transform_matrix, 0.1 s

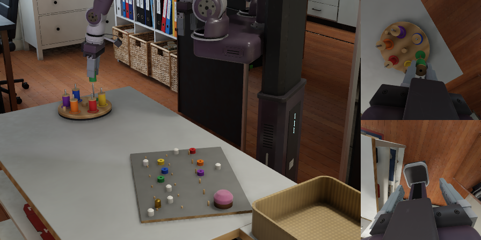R 328 -123 217, 0 0 -100, 0 -100 0, 94. L 490 317 130, 13 4 -99, 28 -96 0, 26. Base. Camera -808 1870 789, 47 -79 -39, -86 -50 -1
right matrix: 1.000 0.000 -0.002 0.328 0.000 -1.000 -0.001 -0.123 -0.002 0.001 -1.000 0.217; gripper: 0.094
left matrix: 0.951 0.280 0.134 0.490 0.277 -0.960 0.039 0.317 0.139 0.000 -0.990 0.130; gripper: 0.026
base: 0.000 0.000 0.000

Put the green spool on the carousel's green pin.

right matrix: 1.000 0.000 -0.001 0.328 0.000 -1.000 -0.001 -0.123 -0.001 0.001 -1.000 0.217
left matrix: 0.951 0.280 0.134 0.490 0.277 -0.960 0.039 0.318 0.139 0.000 -0.990 0.126; gripper: 0.000
